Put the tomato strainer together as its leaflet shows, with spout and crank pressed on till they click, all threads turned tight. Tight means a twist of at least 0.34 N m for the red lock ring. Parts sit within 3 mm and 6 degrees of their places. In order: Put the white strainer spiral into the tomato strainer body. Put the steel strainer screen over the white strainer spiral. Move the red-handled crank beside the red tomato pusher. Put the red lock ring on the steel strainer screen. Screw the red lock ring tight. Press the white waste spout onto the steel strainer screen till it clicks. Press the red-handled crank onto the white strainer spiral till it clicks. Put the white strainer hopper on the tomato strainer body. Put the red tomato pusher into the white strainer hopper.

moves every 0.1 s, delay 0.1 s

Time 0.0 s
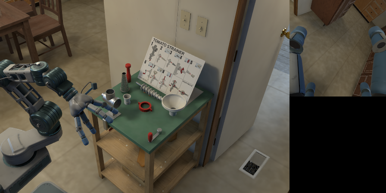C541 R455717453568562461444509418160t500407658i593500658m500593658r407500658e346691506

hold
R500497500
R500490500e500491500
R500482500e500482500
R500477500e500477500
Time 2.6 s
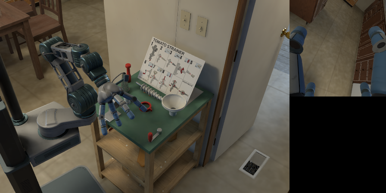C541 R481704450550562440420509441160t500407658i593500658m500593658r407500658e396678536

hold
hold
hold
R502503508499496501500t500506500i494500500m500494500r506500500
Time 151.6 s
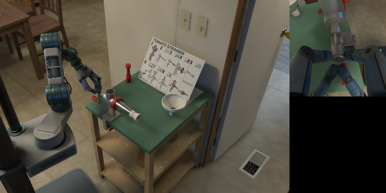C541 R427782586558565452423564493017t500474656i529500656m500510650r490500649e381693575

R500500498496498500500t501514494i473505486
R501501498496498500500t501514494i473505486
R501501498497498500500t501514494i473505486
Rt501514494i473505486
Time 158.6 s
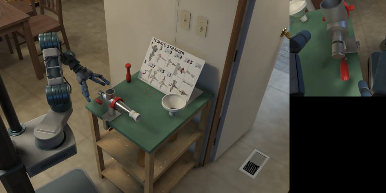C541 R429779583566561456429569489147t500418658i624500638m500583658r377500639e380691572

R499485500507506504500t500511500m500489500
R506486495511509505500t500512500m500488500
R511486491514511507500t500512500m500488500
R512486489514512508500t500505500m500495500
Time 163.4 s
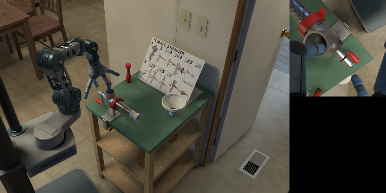C541 R440763573519598492428519567089t500451658i624500638m500559658r376500638e396681519

R498487503t500492499
hold
hold
hold
R500501500500503498500t500511500m500489500
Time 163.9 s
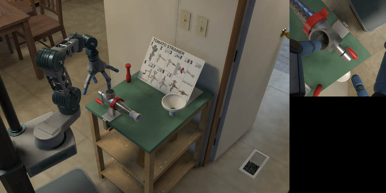C541 R440758574518598492428519567098t500442657i624500638m500559658r376500638e396681518

R501501500501507496500t500512500m500488500
R501501500502512494500t500512500m500488500
R500501500502515493500t500512500m500488500
R500502501503517492500t500512500m500488500
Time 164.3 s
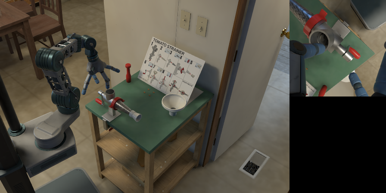C541 R440759574522597491436521574076t500453657i624500638m500549658r376500638e395681519

R499502502503517491500t500511500m500487500
R498502502502517491500t500507498i500500501m500488497r501500502
R497502502502516492500t500503500m500496500r499500500
R497503502502516492500t500508498i498500502m500487496r502500502
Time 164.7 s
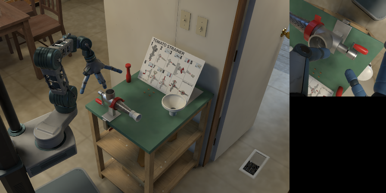C541 R440759574531594489459524588049t500466657i624500638m500534657r376500638e392681522

R497502502503517491500t500516494i494500505m500476490r505500505
R496503502503517491500t500502500i499500500m500495499r501500501
R496503503502517492500t500493503i502500498m500510504r498500498
R497503502502517492500m500516506
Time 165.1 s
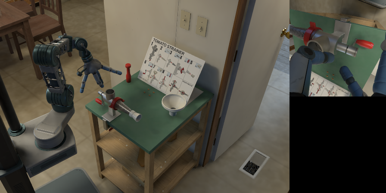C541 R439760575539591484485524596020t500478653i620500641m500517651r379500641e390680527

R497502503502516491500
R496502502503516491500
R496503503503517492500
R497504503503517492500
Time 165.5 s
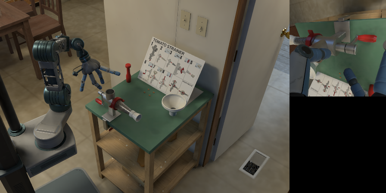C541 R437761576545586476512520597046t500467658i624500638m500532657r376500638e387680535

R497504503502517492500
R497505502502516492500
R497505502502516491500
R498506502503517491500
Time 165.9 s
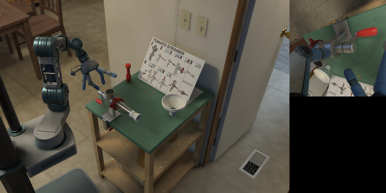C541 R436763577548582468539513591046t500467658i624500638m500533657r376500638e385680544

R498507503503516492500
R498509502502515493500
R498511501502512494500
R499517501501508496500
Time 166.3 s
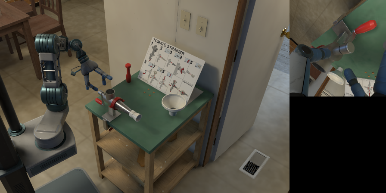C541 R435766577549577459560504580046t500467658i624500638m500533657r376500638e384682554

R500523500501504498500
R500525500
R500521500
R500512500
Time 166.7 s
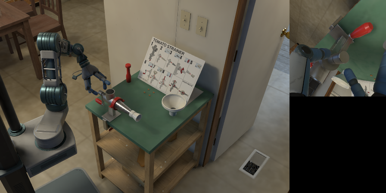C541 R435775578549575456567500574046t500467658i624500638m500533657r376500638e384684560

R500504500
hold
hold
Rt500506500m500495500
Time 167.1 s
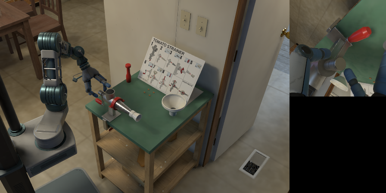C541 R435778578549575456567500575046t500467658i624500638m500533657r376500638e384684561

Rt500512500m500489500
Rm500489500
Rt500504498m500495498
Rt500513494i496500503m500481491r503500502
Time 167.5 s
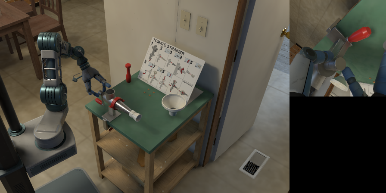C541 R435778578549576456567500575029t500477658i624500638m500525657r376500638e384684561

Rt500517491i494500506m500476487r506500506
Rt500522488i493500506m500468481r507500506
R498500502t500525485i493500505m500463475r507500505
R497500503t500524486i493500505r507500505
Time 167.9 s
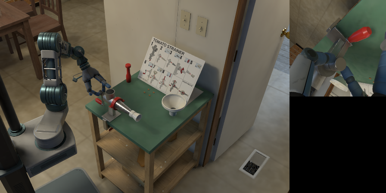C541 R435778578549576456567500575022t500480656i619500642m500521656r381500642e384684561

Ri493500505m500464476r507500505
Ri493500505r507500505
Rt500523487i493500505m500465477r507500505
Ri493500504r507500505
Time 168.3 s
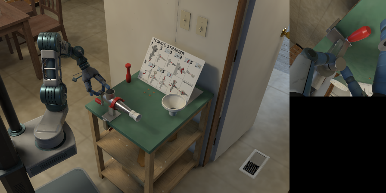C541 R435778578549576456567500575021t500481656i611500648m500521656r389500648e384684562

Rt500517491m500473484r505500503
Rt500506497i501500499m500490495r499500499
Rt500499500i505500497m500501500r496500497
Rt500497500m500503500r495500497
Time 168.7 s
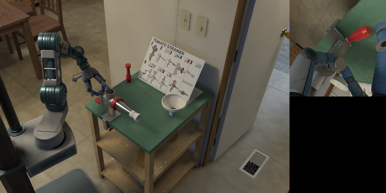C541 R434778578549576456567500575022t500480656i605500652m500521656r395500652e384684562

Rt500495500m500505500
Rt500488500i508500495m500512500r492500494
Rt500488501i511500492m500511501r490500492
Rt500492501i511500491m500507501r489500491
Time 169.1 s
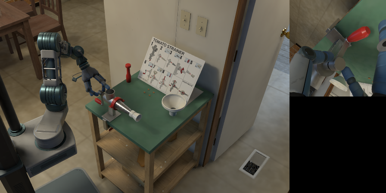C541 R434778578549576456566500575034t500474656i611500648m500527656r389500649e384684562

Rt500497501i508500493m500503501r492500493
Rr495500496
Ri503500497
Rr498500499
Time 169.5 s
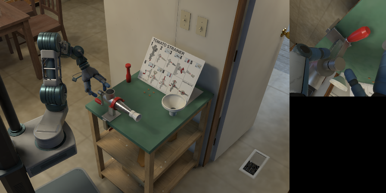C541 R434778578549576456567500575050t500466657i622500640m500534657r378500640e384684562

Rr499500499
R499498501t500494500m500507500
R495492505t500482500m500518500
R492485509t500471500m500529500
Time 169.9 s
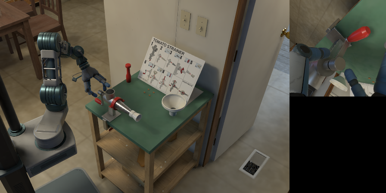C541 R434777578549576456567500575052t500464657i623500638m500536657r376500638e384684562

R499482510500498500500t500465500i500500501m500536500
R511483510500495501500t500466500m500539500
R529485510500490502500t500475500i501500500m500530499
R544487509500486503500t500484500m500519499
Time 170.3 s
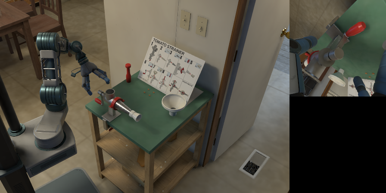C541 R434771583550576458564501577127t500426658i624500638m500572659r376500638e384684561

R553490507500484504500t500491499
R555492505500483504500
R555495502501482503500
R558498500501481503500t500501501
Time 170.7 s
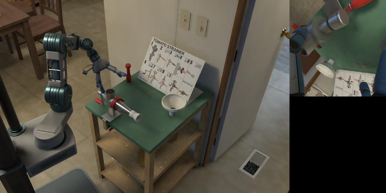C541 R454766586552580469546504589160t500407657i624500638m500591657r376500638e394683556

R575500490500477503500t500512506
R504504496500497502500t500519509 B500500500
Rt500524511
Rt500521509
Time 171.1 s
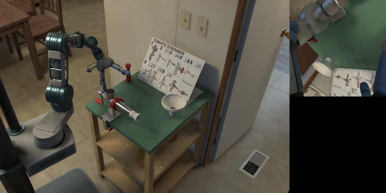C541 R457766589550581470549502587160t500398653i624500638m500591657r376500638e397684558

Rt500519507
R507501500t500520507
R507500500t500521507
R506501500t500522507
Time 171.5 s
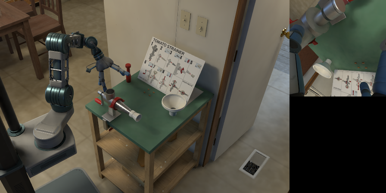C541 R456766589549582470548504588160t500403655i624500638m500591657r376500638e396684558

R505501500t500523507
R505501500t500523507
R505501501t500523507
R504501501t500523506
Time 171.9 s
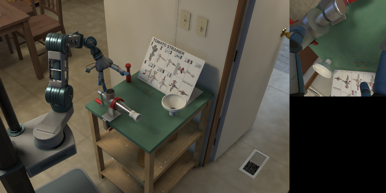C541 R455766589549581470547504588160t500405656i624500638m500591657r376500638e396684557

Rt500523506
R504501499t500514503
R498498501t500489498
R494494507t500482496
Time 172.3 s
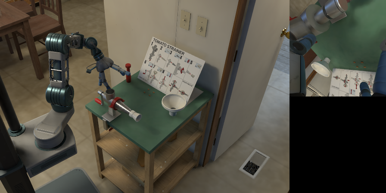C541 R457766589551581472544503590144t500428663i624500638m500591657r376500638e396683556

R494488510t500483495
R496478507t500487495
R497471504t500495498
R499474502t500499500
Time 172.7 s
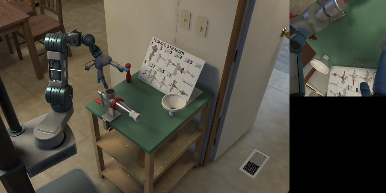C541 R454761592551581473543503590160t500409658i624500638m500591657r376500638e394683557

R500481501500500500500
R500491500
hold
R500500500
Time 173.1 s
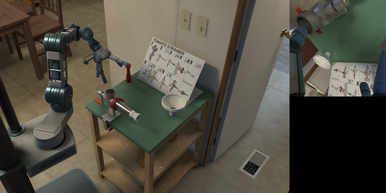C541 R454753592551582474542503591160t500408658i624500638m500591657r376500638e393683556

hold
R503500499500499500500
R512503495500496501500
R524506491500492502500
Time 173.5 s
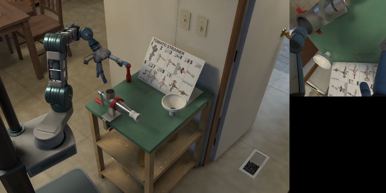C541 R454753592552582474542503591160t500408658i624500638m500591657r376500638e393683556

R537509485500488503500
R545510482501485503500
R549511480501483503500
R550512480501483503500
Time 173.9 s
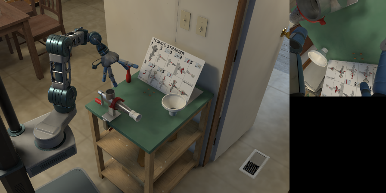C541 R469756587552583482527505596160t500408658i624500638m500591657r376500638e400681547

R550512481501483504500
R550512481501483504500
R551511480502482503500
R551511480502482503500
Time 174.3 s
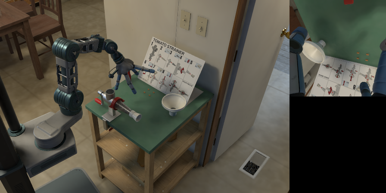C541 R490762580551586494502505600160t500408658i624500638m500591658r376500638e411681538

R551512480501483503500
R551512480501483503500
R551512480501483503500
R551511480502483503500
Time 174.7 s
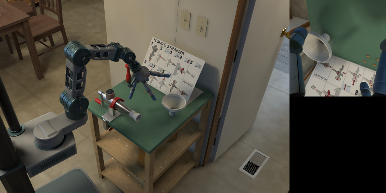C541 R511767572546589507477504597160t500408658i624500638m500591658r376500638e426682531

R551512481502483503500
R547511482501484503500
R536509485501488502500
R524505490501492501500
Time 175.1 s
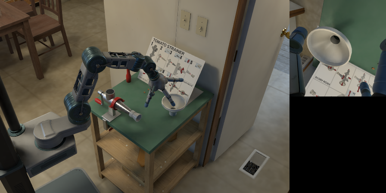C541 R531772565538591518454502589160t500408658i624500638m500591658r376500638e445687525

R511502496
hold
hold
hold
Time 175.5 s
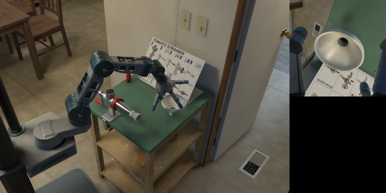C541 R538773562536591521448501585160t500408658i624500638m500591658r376500638e451690523

R503508502
R507516504
R509523506501500500500
R510524506
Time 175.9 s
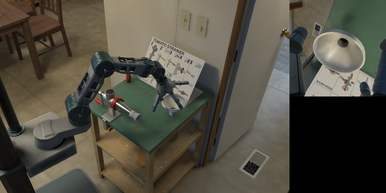C541 R539776563536591521448500585160t500408658i624500638m500591658r376500638e453691524

R508520505
R505515504
R503507502
R501502500
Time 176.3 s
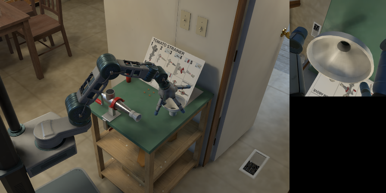C541 R542785565535591522448500585160t500408658i624500638m500591658r376500638e458696526

hold
hold
Rt500505500m500494500
Rt500511500m500488500
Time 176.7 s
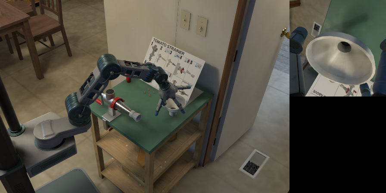C541 R543786565536591522448500585160t500408658i624500638m500591658r376500638e459696526

Rt500511500m500488500
Rt500511500m500489500
Rt500511500m500489500
Rt500502500i499500501m500495501
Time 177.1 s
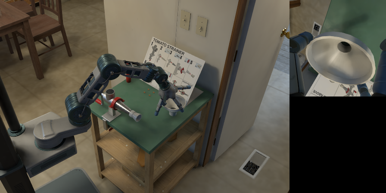C541 R543786565536591522448500585138t500422658i624500638m500578658r376500638e459696526

Rt500514502i497500503m500475502r503500502
Rt500527501i494500505m500454498r506500505
Rt500535499i493500506m500445494r507500506
Rt500534499i493500506r507500505
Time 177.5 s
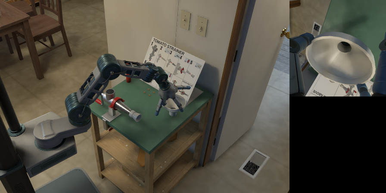C541 R543786565536591522448500585133t500424658i620500641m500576658r380500641e459696526

R500498500t500536498i493500505m500443492r507500505
R500487500i493500505r507500505
R500475500t500535498i493500505m500444492r507500505
R499470500i493500505r507500505
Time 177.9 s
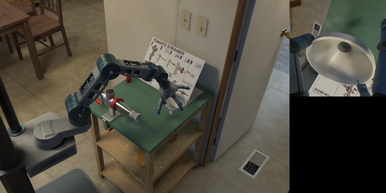C541 R543782565536591522448500585132t500425658i612500648m500577658r388500647e458695526

R500472500i493500505r507500504
R500483500i495500503r507500504
Ri499500501r508500504
Ri502500499r508500504
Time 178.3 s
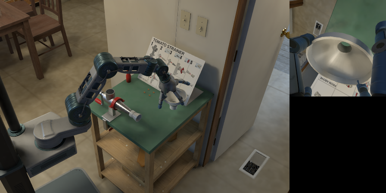C541 R543773565536591522448500585132t500425658i605500653m500577658r396500652e455693525

Ri500500499
R498499500500499500500i502500499
R490495499501497499500
R480490498501495499500i497500501
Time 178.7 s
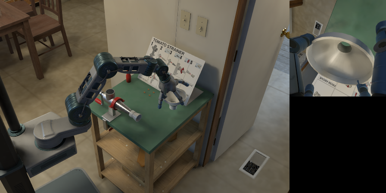C541 R542773565536591523447500585132t500425658i607500652m500577658r402500656e455693525

R467484496502492499500i499500500
R458480496502490499500
R453478495503489499500i496500502
R451478495503488499500
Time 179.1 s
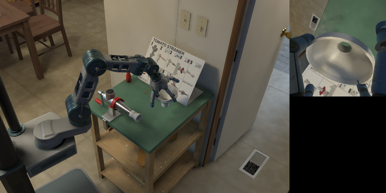C541 R527766564535589530437499578132t500425658i606500652m500577658r403500656e444686519

R451478495502488499500i494500503
R452477495502488499500
R451477495503487499500i496500502
R451478495503487499500
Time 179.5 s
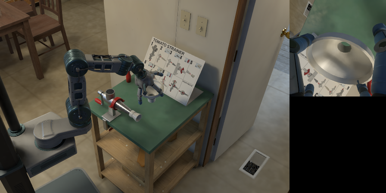C541 R506756562532587539424498566132t500425658i600500655m500577658r403500656e426680511

R452478495502488499500
R452478496502488500500
R452477495503487500500
R452477494503487499500
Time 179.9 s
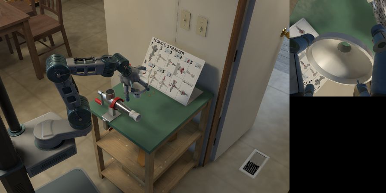C541 R486747560526584547414498551132t500425658i598500656m500577658r403500656e408681502

R451478495502488499500
R451478496502488500500
R453479496502487500500
R456481495502488499500
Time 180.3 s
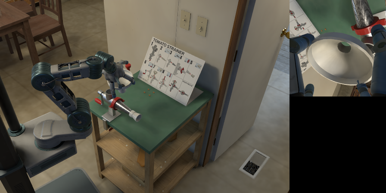C541 R465737558520582554407499536132t500425657i598500656m500577658r403500656e394686494

R463489496502490500500e486508489
R474498498502493500500
R487508499501496501500
R495513500
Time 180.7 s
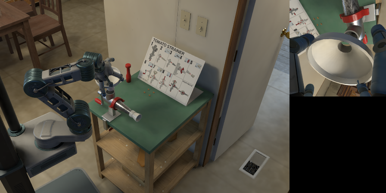C541 R451734557515580559403500525132t500425657i598500656m500577658r403500656e386690489

R500510500500499501500
hold
hold
hold
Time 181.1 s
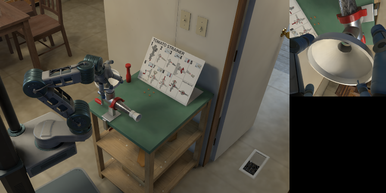C541 R451738557513580559403499523132t500425657i598500656m500577658r403500656e385691489

hold
R500502500
R500504500500500499500
R500505500
R500504500498500500500
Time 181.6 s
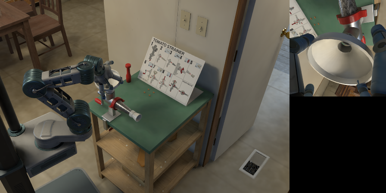C541 R451739557513580559403499523132t500425657i598500656m500577658r403500656e385691489

R500503500496500501500
R501502502494500501500
R501501504494500501500
R501501505494500501500
